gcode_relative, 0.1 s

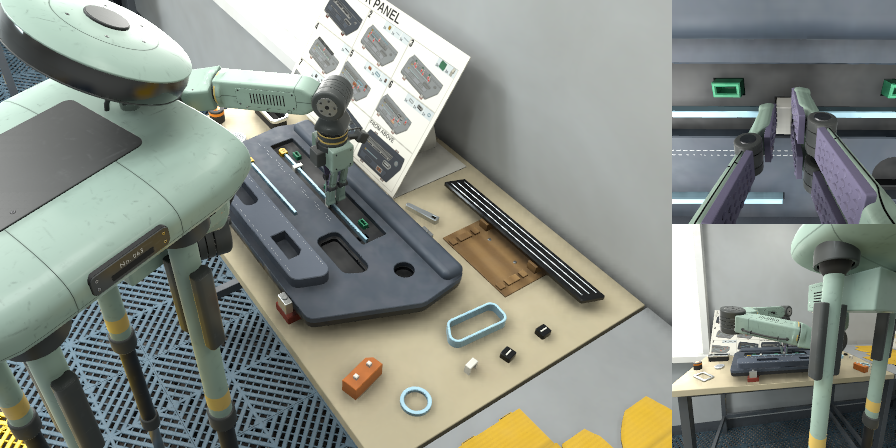R 586 -25 892, 0 0 -100, -33 -95 0, 11. Base. Camera -319 -746 1903, 57 45 -69, 62 -79 0

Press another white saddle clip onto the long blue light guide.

G91 G1 X0.1 Y0.2 Z-1.0 A0.0 B0.0 C0.0 S0.0
